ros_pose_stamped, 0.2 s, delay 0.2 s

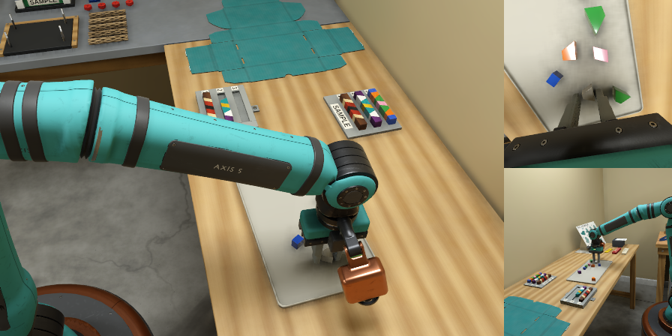R 606 -287 25, 0 0 -100, 89 -46 0, 29. Camera 215 -580 758, 41 55 -73, 80 -60 0
pose: {position: {x: 0.6057, y: -0.2875, z: 0.0253}, orientation: {x: -0.853, y: -0.522, z: -0.002, w: 0.001}}
gripper: {position: 0.0290}

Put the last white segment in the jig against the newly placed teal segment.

pose: {position: {x: 0.6061, y: -0.2874, z: 0.0254}, orientation: {x: -0.853, y: -0.522, z: -0.002, w: 0.003}}
gripper: {position: 0.0131}
